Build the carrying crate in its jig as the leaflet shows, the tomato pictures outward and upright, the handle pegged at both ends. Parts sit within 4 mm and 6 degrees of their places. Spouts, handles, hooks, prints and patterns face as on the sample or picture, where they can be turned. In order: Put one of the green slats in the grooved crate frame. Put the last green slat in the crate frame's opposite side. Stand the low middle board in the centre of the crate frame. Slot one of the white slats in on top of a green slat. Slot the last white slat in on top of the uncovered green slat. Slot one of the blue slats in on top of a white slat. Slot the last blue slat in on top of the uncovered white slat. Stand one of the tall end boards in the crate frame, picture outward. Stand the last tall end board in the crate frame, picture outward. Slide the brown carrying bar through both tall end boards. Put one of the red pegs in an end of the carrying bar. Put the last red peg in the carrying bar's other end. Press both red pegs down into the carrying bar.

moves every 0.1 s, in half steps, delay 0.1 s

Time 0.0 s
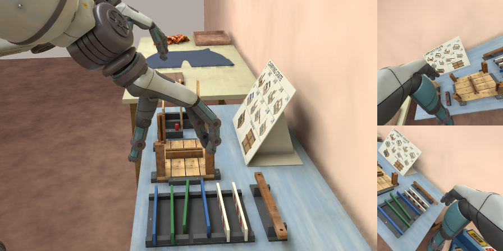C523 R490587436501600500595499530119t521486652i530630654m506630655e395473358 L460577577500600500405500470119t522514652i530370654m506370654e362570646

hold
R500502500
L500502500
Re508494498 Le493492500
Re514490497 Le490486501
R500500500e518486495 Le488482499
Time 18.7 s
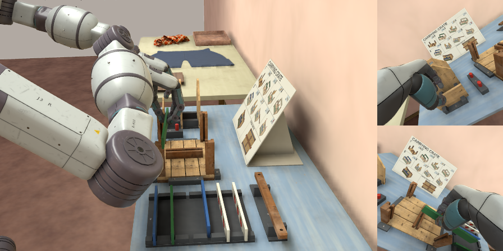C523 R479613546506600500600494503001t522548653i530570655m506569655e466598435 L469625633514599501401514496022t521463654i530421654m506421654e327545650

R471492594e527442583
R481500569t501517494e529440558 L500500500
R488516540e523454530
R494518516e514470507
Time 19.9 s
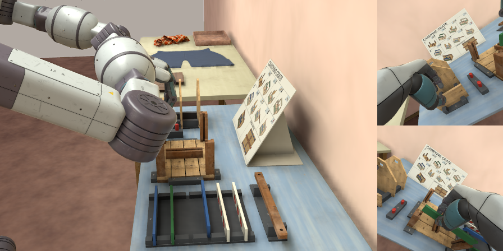C523 R474615565506600501600494504002t522548653i529571655m506569655e473583454 L469625633514599501401514496022t521463654i530421654m506421654e327545650

hold
hold
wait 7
R499504497498496499500
R499506497498492499500
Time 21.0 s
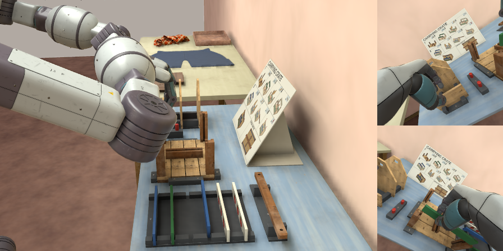C523 R474615565506600500600494505002t522548653i530571655m506569655e473583454 L469625633514599501401514496022t521463654i530421654m506421654e327545650

R499508497497490498500
R499508497496490499500
R499512497
R500514500
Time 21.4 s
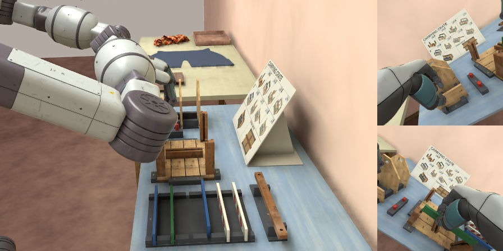C523 R474616564507600499599493512002t522548653i530571655m506569655e474583452 L469625633514599501401514496022t521463654i530421654m506421654e327545650

R500516500
R500514500
R500514500
R500512500500498500500
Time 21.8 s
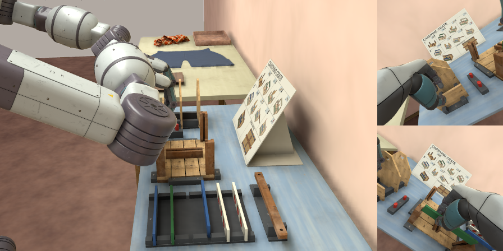C523 R474620564507600499599494512002t522548653i530571655m506569655e473584452 L469625633514599501401514496022t521463654i530421654m506421654e327545650

R500508500
hold
hold
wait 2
R500514500e499500497
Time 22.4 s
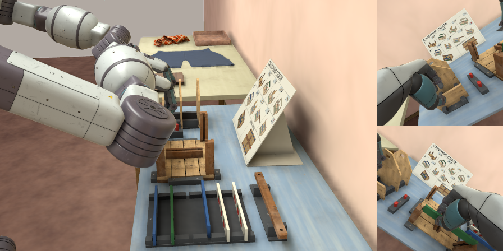C523 R474621564507600499599494513002t522548653i530571655m506569655e473585451 L469625633514599501401514496022t521463654i530421654m506421654e327545650

R500530500e496506495
R500542500e493514493
R500546500e492518494
R500550500e490520493
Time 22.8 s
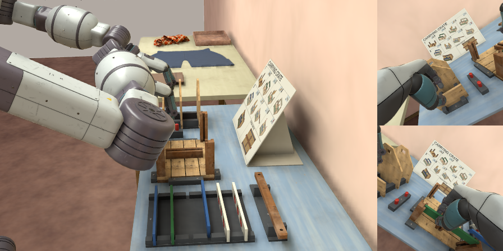C523 R474627564507600499599494513002t522548653i530571655m506569655e472586450 L469625633514599501401514496022t521463654i530421654m506421654e327545650

R498552499e488520492
R500548500e490518493
R501548498e490518493
R500542500e490518493
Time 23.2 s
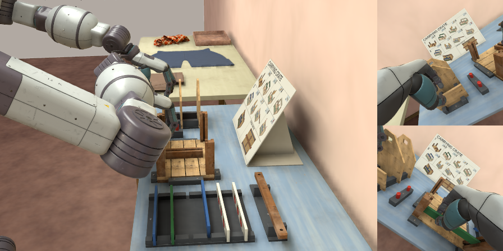C523 R474637564507600499599494513001t522548653i530571655m506569655e470590449 L469625633514599501401514496022t521463654i530421654m506421654e327545650

R498536499e492514494
R500532500e493512496
R501526498e495510497
R500516500e497506498
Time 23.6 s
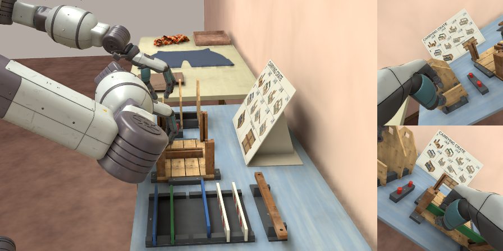C523 R474643564507600499599494513000t523549653i530570655m506569655e468593449 L469625633514599501401514496022t521463654i530421654m506421654e327545650

hold
R500498500
hold
Rt500506498i500496499
Rt500502500i500499500
R500496500t500499500i500501500m500501500
hold
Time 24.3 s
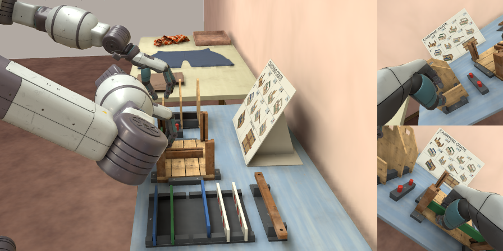C523 R474645564507600499599494513000t523552652i530569654m506565653e468593448 L469625633514599501401514496022t521463654i530421654m506421654e327545650

Rt500499500m500502500
Rt500499500i500501500
R500496500t500497500i500503500m500504500
R500484500t500493500i500507500m500507500
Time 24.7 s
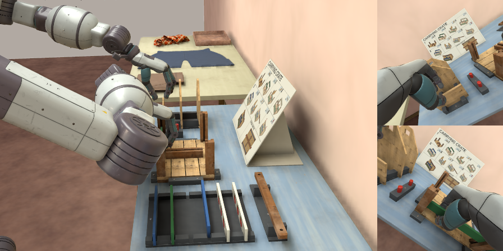C523 R474644564507600499599494513000t523550653i530570654m506567653e468593448 L469625633514599501401514496022t521463654i530421654m506421654e327545650

R501468498t499491500i500506500m500507501
R501454496t499491500m499506501e512482501
R503448488t499496501i500501501e516478494
R506446466500502500500i500499500m500501500e518478473
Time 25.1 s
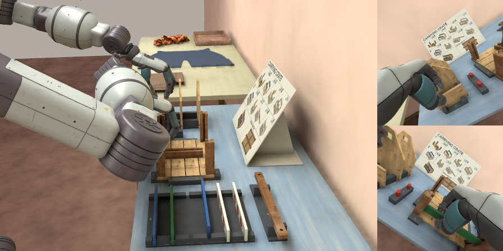C523 R474637564507600499599494513015t522540653i530576654m506575654e469591448 L469625633514599501401514496022t521463654i530421654m506421654e327545650

R508448441e519480450
R513446420500502500500e519478428
R516444407500502500500e518476418
R516444400500504500500e516474410
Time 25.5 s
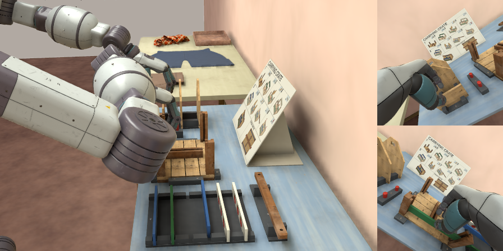C523 R476626551507600499599493511015t521540654i530575654m506576654e473587439 L469625633515599500401515496022t521463654i530421654m506421654e327545650

R515452397e511476407
R515468395499504502500e503480398
R515486390499504502500e492484389
R517504387500504500500e483486381
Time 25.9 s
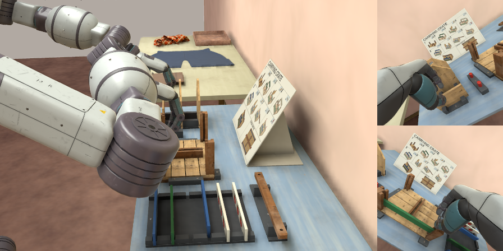C523 R479617530507600500599493509015t521540654i530575654m506575654e475582419 L469625633515599500401515496022t521463654i530421654m506421654e326545650

R516520388500504500500e477488379
R516534393500506500500e468492385
R514546399500506500500e460494390
R514554403e455492394
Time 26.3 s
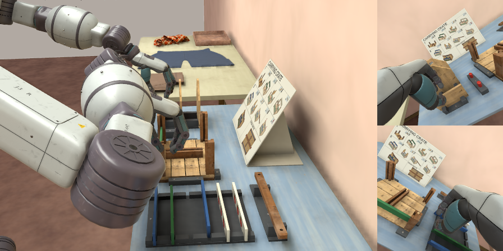C523 R482622507507600500600493506015t521540654i530575654m506575654e471580395 L469625633515599501401515496022t521463654i530421654m506421654e326545650

R515554409e455488401
R511548426e461488421
R507544447
R504538472
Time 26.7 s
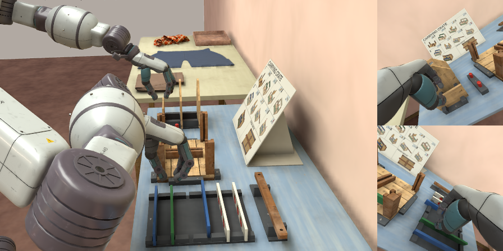C523 R484632490507600500600493505015t521540654i530575654m506575654e462578374 L469625632515599501401515496022t521463654i530421654m506421654e327545650

R503534488
R501520498
hold
hold
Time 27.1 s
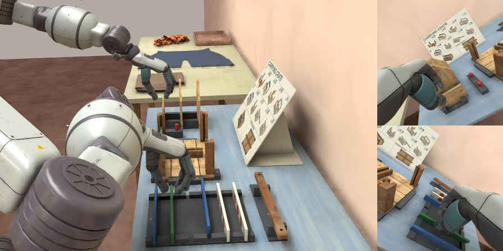C523 R485638488507600500600493505015t521540654i530575654m506575654e458579370 L469625633514599501401514496022t521463654i530421654m506421654e327545650

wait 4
R500514500499500502500
R498526499
R498534499
R500532500e496508502
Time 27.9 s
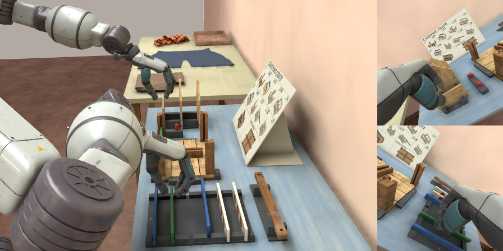C523 R485642487506600499600494505015t521540654i530575654m506575654e458581371 L469625633514599501401514496022t521463654i530421654m506421654e327545650

R500530500e498506503
R500524500e498506503
R500516500
hold
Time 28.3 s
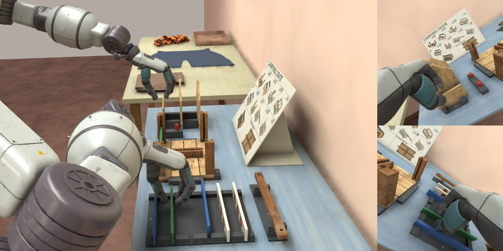C523 R485647487506600499600494505015t521540654i530575654m506575654e457582371 L469625633514599501401514496022t521463654i530421654m506421654e327545650

hold
hold
Rt500505499i500498500m500497500
Rt500506499i500496500m500496500
Rm500496500
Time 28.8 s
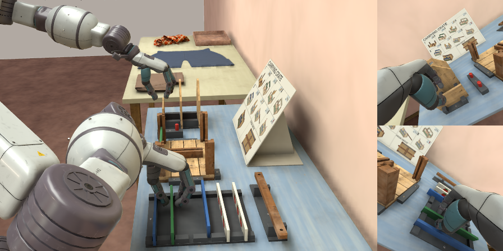C523 R485648487506600499600494505012t521542653i530574654m506574654e457582371 L469625633514599501401514496022t521463654i530421654m506421654e327545650

Rt500504500i500496500m500496500
Ri500496500m500496500
Rt500498500i500496500m500499500
Rt500501500i500499500
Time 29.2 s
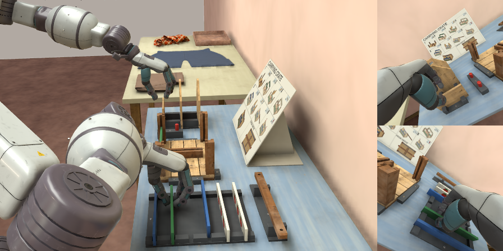C523 R485647487506600500600494505004t521546653i530570655m506570655e457582371 L469625633514599501401514496022t521463654i530421654m506421654e327545650

Rt501507498i500497499m500499499
Rt501514496i500494497m500496498
Rt502517494i500491496m500495497
Rt501515495m500495498
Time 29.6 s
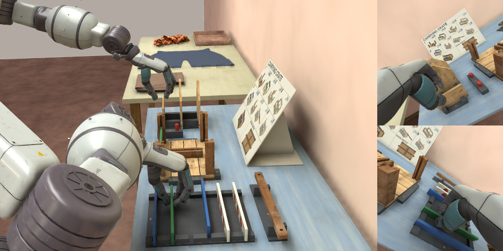C523 R485648487506600499600494505002t522547653i530569654m506570654e457582371 L469625633514599501401514496022t521463654i530421654m506421654e327545650

Ri499490497m500494498
hold
hold
hold
R500484500
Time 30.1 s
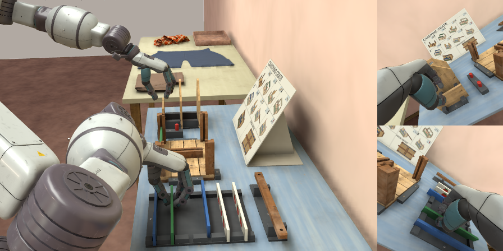C523 R485648487506600499600494505002t521547653i529569654m506569654e457582371 L469625633514599501401514496022t521463654i530421654m506421654e327545650

R500466500502502501500
R502452504
R504450512e518482509
R511448534
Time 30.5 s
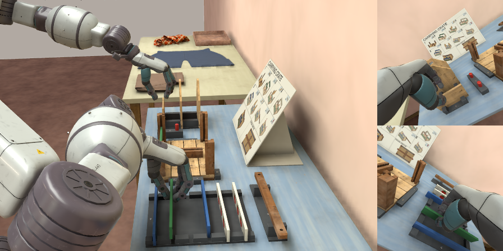C523 R485641488506600500600494504001t521547653i529569655m506569654e459580371 L469625633514599501401514496022t521463654i530421654m506421654e327545650

R517448557
R525448579
R528444588500500500500e548498590
R528442591e548492594
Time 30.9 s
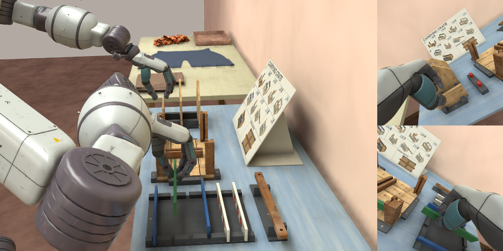C523 R488631498506600500600494504001t521547653i529569655m506569654e464580381 L469625633514599501401514496022t521463654i530421654m506421654e327545650

R528440591e543490594
R527448593e538492598
R527456597e535490600
R531468602e528492603
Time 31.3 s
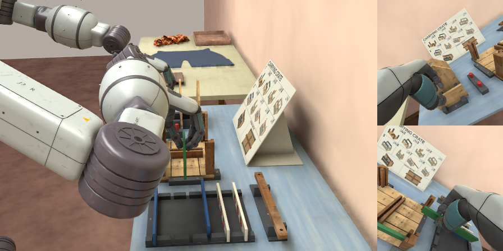C523 R494620517506600500600494504001t521547653i529569655m506569654e474578401 L469625633514599501401514496022t521463654i530421654m506421654e327545650

R532478603e521494603
R531488605e516494602
R531488605e514490603
R533488606e509488599
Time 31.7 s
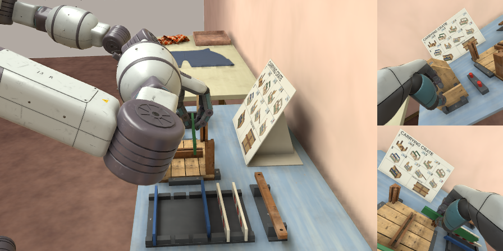C523 R501614541505600500600495504001t521547653i529569655m506569654e479576428 L469625633514599501401514496022t521463654i530421654m506421654e327545650

R532488603e504488596
R527490593e500488587
R522498575e497492570
R516510549e496498543
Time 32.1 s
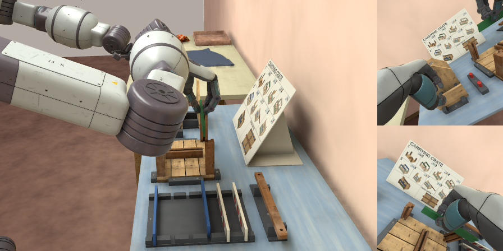C523 R507612559505600500600495504001t521547653i529569655m506569654e479573443 L469625633514599501401514496022t521463654i530421654m506421654e327545650

R508520524
R503518507
hold
R501500498
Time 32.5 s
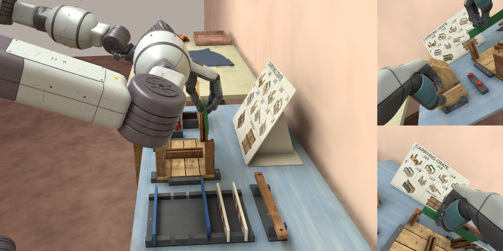C523 R509615566506600500600494504001t521547653i529569655m506569654e479574450 L469625633514599501401514496022t521463654i530421654m506421654e327545650

hold
Rt502514495
hold
Rt503514495
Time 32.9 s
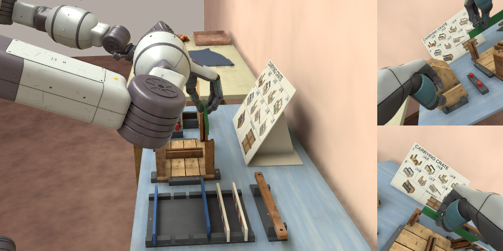C523 R509615566506600500600494504001t521547653i529569655m506569654e479574449 L469625633514599501401514496022t521463654i530421654m506421654e327545650

hold
hold
hold
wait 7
R502506501500496500500
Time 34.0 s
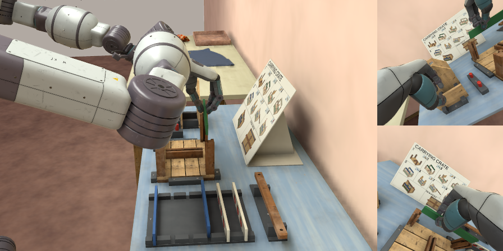C523 R509615566506600500600494504001t522547653i529569655m506569654e479574449 L469625633514599501401514496022t521463654i530421654m506421654e327545650

R502512501500492500500
R503516499
R500516500
R500516500
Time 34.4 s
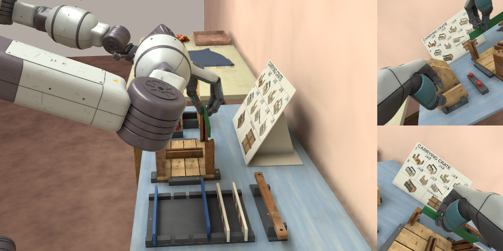C523 R509617566506600501600494507001t522547653i529569655m506569654e478575448 L469625633514599501401514496022t521463654i530421654m506421654e327545650

R499516502
R500514500
R498514499
R500508500
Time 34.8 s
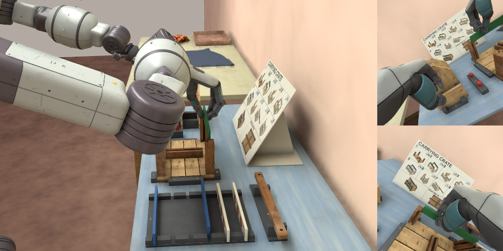C523 R509620566506600501600494507001t522547653i529569655m506569654e478577448 L469625633514599501401514496022t521463654i530421654m506421654e327545650

R500504500
hold
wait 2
R500514500
R500528500e498506499
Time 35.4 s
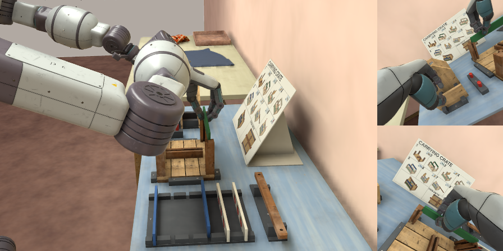C523 R509621566506600501600494507001t522547653i529569655m506569654e477577448 L469625633514599501401514496022t521463654i530421654m506421654e327545650

R500542500
R502546501
R499550502
R498550499
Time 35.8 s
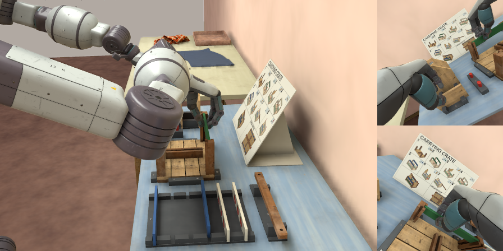C523 R509628566506600501600494507001t522547653i529569654m506569654e476580448 L469625633514599501401514496022t521463654i530421654m506421654e327545650

R500548500e491516499
R500548500e491514499
R500540500e493512500
R498532499
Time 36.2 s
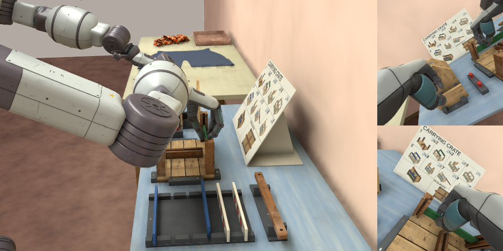C523 R509638566506600501600494508001t522547653i529569654m506569654e474583448 L469625633514599501401514496022t521463654i530421654m506421654e327545650

R500522500
R500516500
hold
R500502500
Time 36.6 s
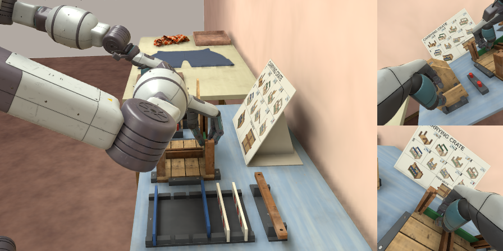C523 R509644566506600501600494507001t522547653i529569654m506569654e473586448 L469625633514599501401514496022t521463654i530421654m506421654e327545650

hold
hold
L508512498498500499500
L514524497
L512532496
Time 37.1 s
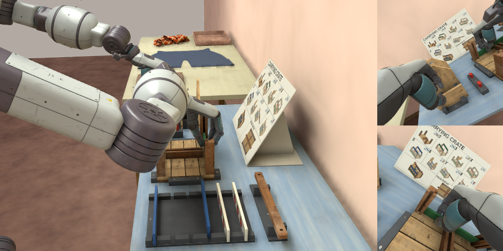C523 R509644566506600501600494508001t522547653i529569655m506569654e473586448 L470627632515599500401515496022t521463654i530421654m506421654e328546650

L506532499
L501532498
L500528500
L499518502
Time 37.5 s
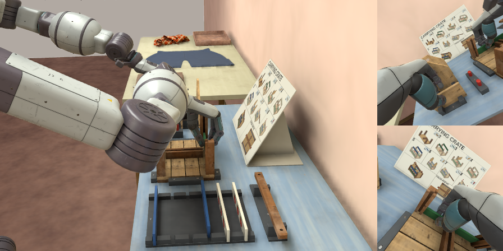C523 R509644566506600501600494508001t522547653i529569655m506569654e473586448 L471633632515599500401515496022t521463654i530421654m506421654e330549650

hold
L500500500
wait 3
Lt500494499i500503500m500503500
Lt500493499i500504500m500504500
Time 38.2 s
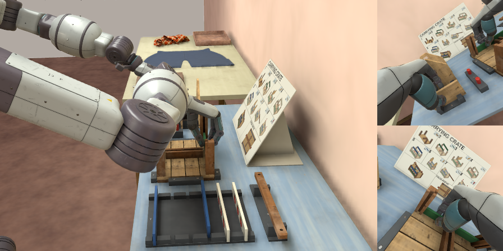C523 R509644566506600501600494508001t522547653i529569655m506569654e473586448 L471635632515599500401515495022t521463654i530421654m506421654e330550650

Li500504500m500504500
Lt500496500i500504500m500504500
Li500504500m500504500
Lt500498500i500504500m500504500
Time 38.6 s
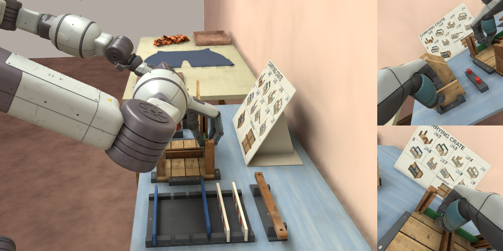C523 R509644566506600501600494508001t522547653i529569655m506569654e473586448 L471635632515599500401515495011t521456653i530425654m506425654e330550650

Lt500497500i500505500m500504500
Lt500497500i500505500m500504500
Lt500499500i500505500m500505500
Li500501500m499500500
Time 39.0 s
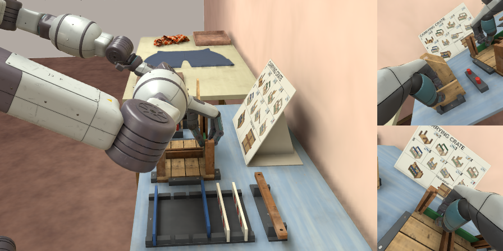C523 R509644566506600501600494508001t522547653i529569655m506569654e473586448 L471634632515599500401515495005t521455653i530430655m506429654e330550650

Lt501493498i500504498m500501499
Lt501486495i500507496m500502498
Lt502483494i500510496m501504498
hold
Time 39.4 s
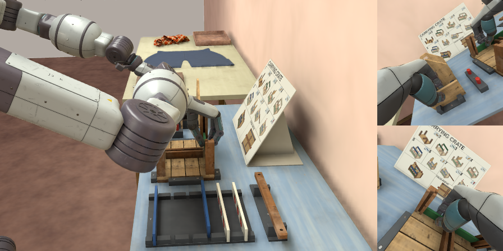C523 R509644566506600501600494508001t522547653i529569655m506569654e473586448 L471635632515599500401515495003t522454653i530431654m506430654e330550650

Lm500505498
hold
hold
Rt501507498i500495499m500498499 L500482500i499510496
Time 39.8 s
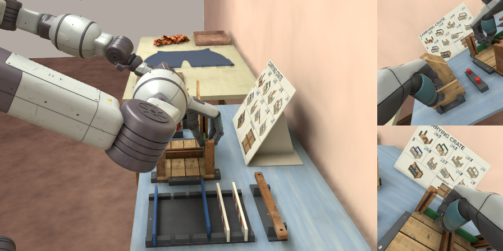C523 R509644566506600501600494508001t522547653i529569655m506569654e473586448 L471635632515599500401515495002t522453653i530431654m506430654e330550650

R500498500t500501500i500499500m500499500 L500464500
Rt500499500i500501500m500501500 L500448500
L500444500
Rt500500499i500501500m500501500 L500442500
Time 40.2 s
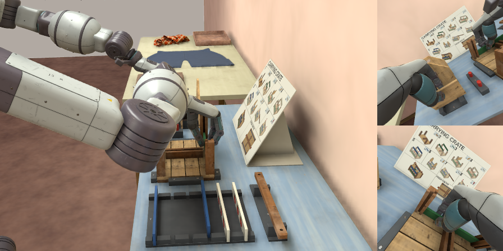C523 R509644566506600501600494508004t522545653i529570655m506569654e473586448 L471629632515599500401515495002t522453653i530431654m505431654e329548650

R500498500t500499500i500501500m500502500 L502442497500502500500e495474504
R500484500t500496500i500504500m500504500 L503438488500508500500
R500466500 L506430480500514500500
R502450494i500504500m500503500 L508420462500522500500
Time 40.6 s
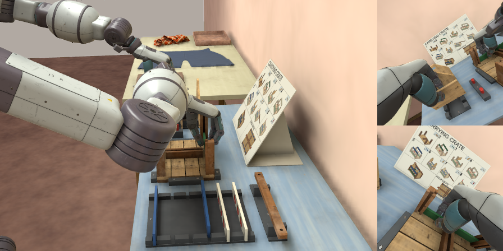C523 R509643566506600501600494507007t522544653i529572655m506572654e473586448 L472616631515599500401515498002t522453653i530431654m505431654e327543651

R503446485t500499500e515474484 L514410447498530499500
R508446459m500501500e519472460 L519406436497536501500
R514448432e519474436 L521410432499540502500
R519446410e518476416 L520426430499540502500
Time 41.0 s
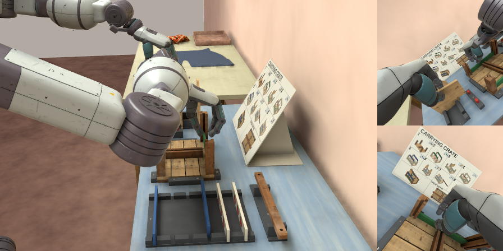C523 R509632563506600501599494508013t522541653i529575655m506575654e476581444 L474599622515599497403516517002t522453653i530431654m505431654e329540651

R520442401498500499500i501500500e516472407 L519444431499540502500
R519448395e510474401 L518472430499540502500
R520454393499502502500e504474400 L519490431500540500500
R521472389499504502500e496478397 L519508431499540502500
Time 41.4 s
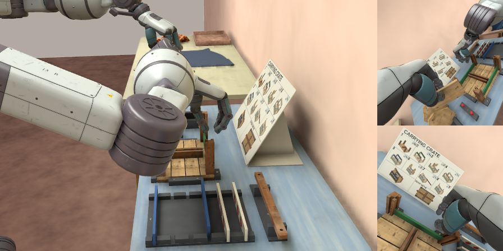C523 R513621543507600501599493507014t522541653i530575655m506575654e479576425 L478587607513599493411515544002t522453653i530431654m505431654e339542651

R520490386497504501500e489484397 L521516432499540502500
R521508385497504501500e480490393 L521524432499540502500
R521518385e473490393 L519530431499540502500
R520528386e466490391 L518532433500540500500
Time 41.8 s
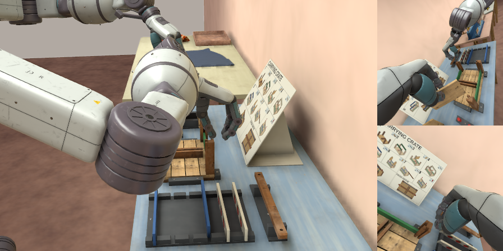C523 R518618520507600500600493505014t522541653i530575655m506575654e477572403 L481590593510599490427515567002t522453653i530431654m505431654e351548650

R521536389e461492395 L518532430500540500500
R521538389e459490399 L518530430499540502500
R521538389e457486402 L519532431499540502500
R520536391e454484407 L518538433500538500500t501486495
